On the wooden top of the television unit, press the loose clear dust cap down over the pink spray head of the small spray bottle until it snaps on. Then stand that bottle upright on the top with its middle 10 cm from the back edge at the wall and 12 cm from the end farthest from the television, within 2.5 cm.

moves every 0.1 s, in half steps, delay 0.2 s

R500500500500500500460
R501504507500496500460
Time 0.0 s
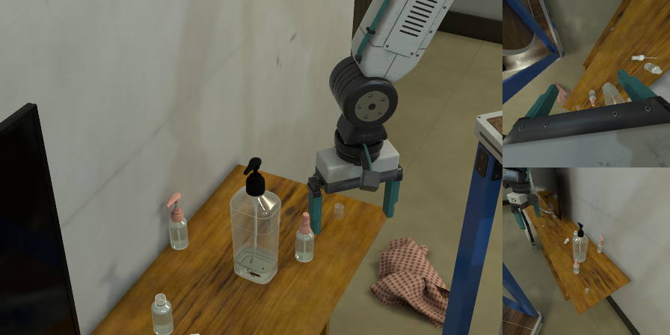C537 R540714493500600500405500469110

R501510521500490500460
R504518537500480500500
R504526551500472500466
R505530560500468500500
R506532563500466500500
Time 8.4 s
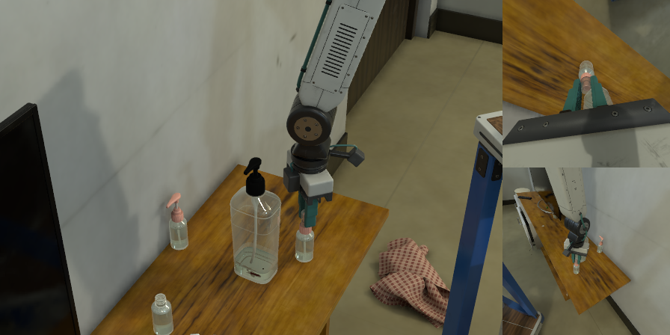C537 R528760548500600500531500405018

R500474500
R500474500
R500482500
hold
R500500500
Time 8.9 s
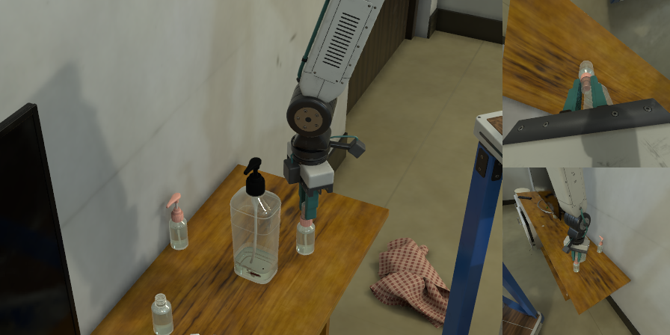C537 R528755548500600500531500405018

hold
hold
R493498510
R484498524
R475498539
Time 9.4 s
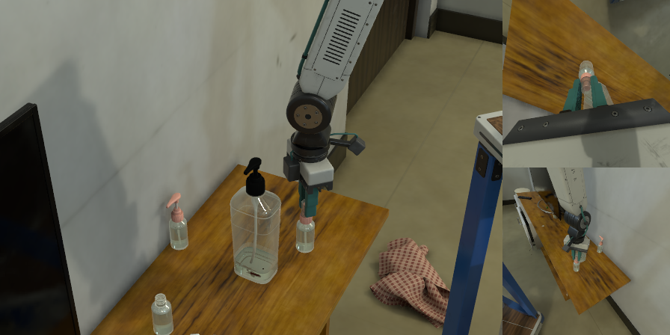C537 R528754548500600500531500405018

R466498552
R456498568
R450496576
R449496580
R448498581502500501500
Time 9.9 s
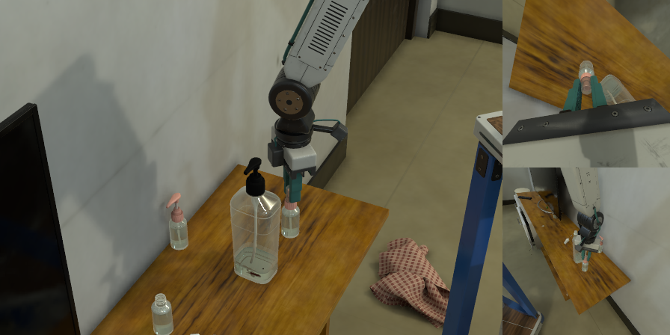C537 R519754561500600499531499405018

R450506576
R456512568
R469522547
R483528527
R490524511
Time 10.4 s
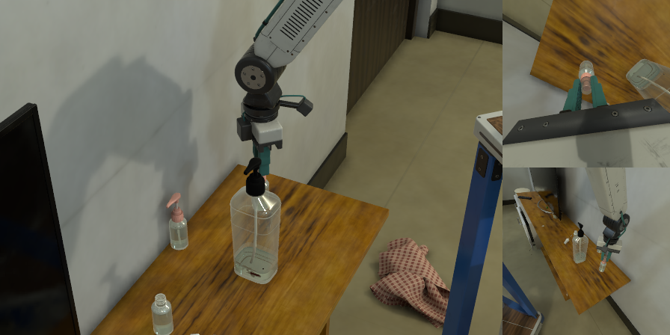C537 R506755582500600500531500405018

R496516503
R500508500
hold
hold
R500502500500500500538
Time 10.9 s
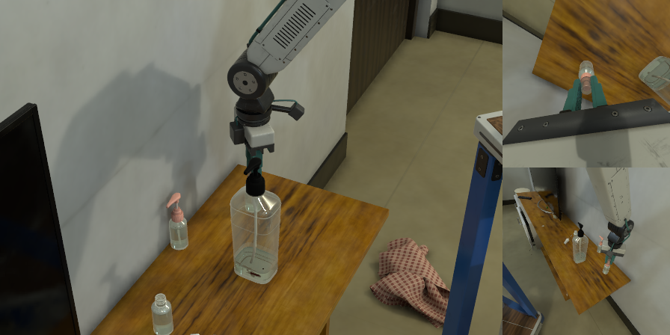C537 R503760585500600500531500405018

hold
hold
hold
hold
hold
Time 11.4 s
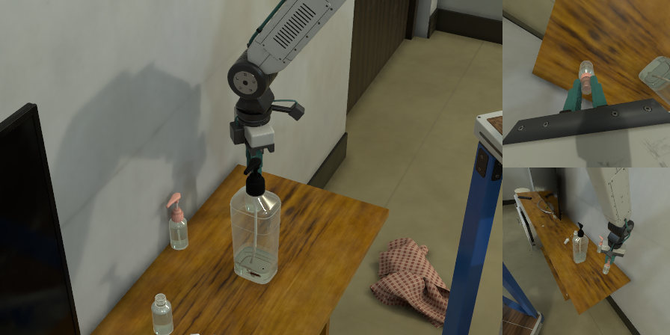C537 R503760586500600500531500405018

R500496500
R501486498
R501474498
R500456500
R500440500
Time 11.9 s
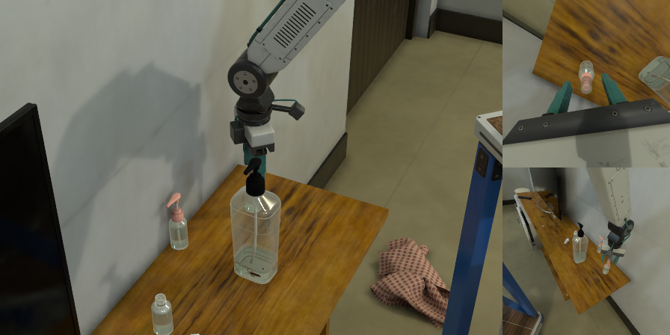C537 R503759585500600500531500405056

R508426497
R514418493
R520424490
R527440486
R524460487
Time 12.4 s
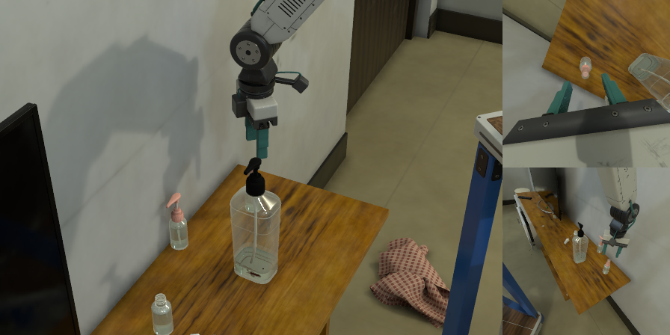C537 R505742585500600500531500405056

R516476490
R509488495
hold
hold
hold
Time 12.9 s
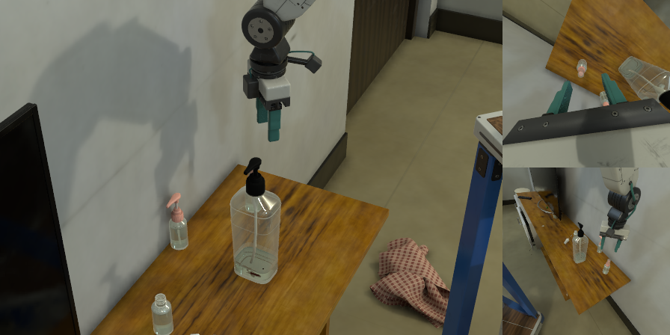C537 R510732582500600500531500405056

hold
hold
hold
hold
hold
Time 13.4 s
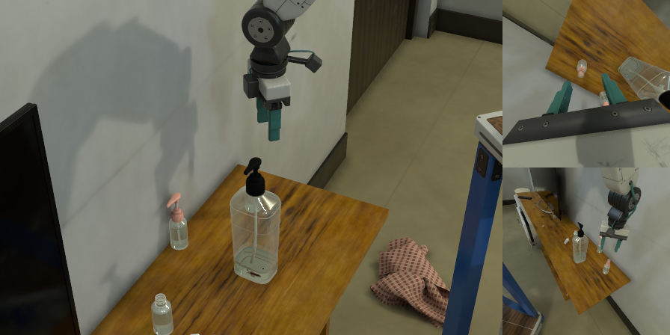C537 R510732582500600500531500405056

hold
hold
hold
hold
hold
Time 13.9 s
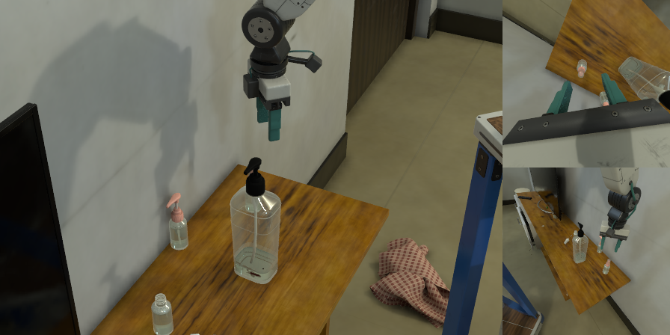C537 R510732582500600500531500405056

done
